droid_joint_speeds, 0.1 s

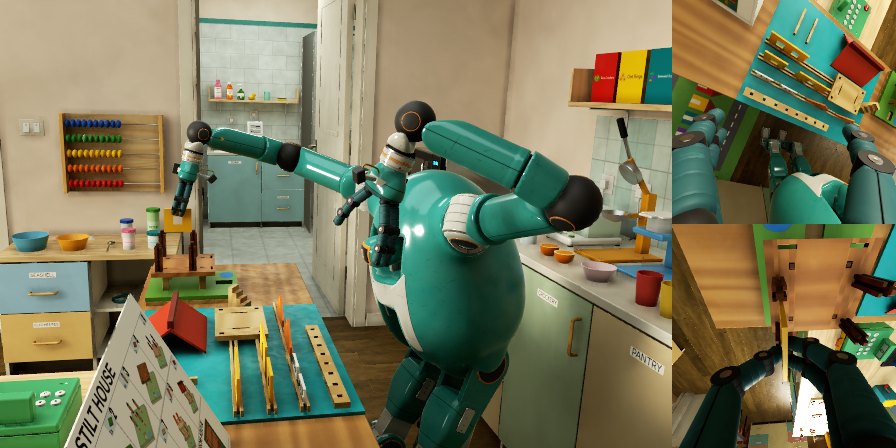R joints 99 87 -65 73 -84 88 110, 578 -481 227, 28 0 -96, 16 99 5, 0, tips 0 -8 145, 12 9 146, -12 8 146. L joints 130 113 -76 122 -58 89 -35, 366 318 316, 30 -23 -92, 16 -94 29, 126, tips 0 75 145, 12 -73 147, -12 -73 147. Torso joints 443. Base. Camera 841 1304 578, -39 -90 -21, -92 39 3

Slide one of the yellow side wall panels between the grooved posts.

[-0.04, 0.01, 0.00, 0.03, 0.00, -0.04, 0.01, 1.00, 0.000, 0.000, 0.000, 0.000, 0.000, 0.000, 0.000, 0.000, 0.000, 0.00, 0.00, 0.00, 0.00, 0.00, 0.00, 0.00, 0.00, 0.000, 0.000, 0.000, 0.000, 0.000, 0.000, 0.000, 0.000, 0.000, 0.000, 0.000, 0.000, 0.00]
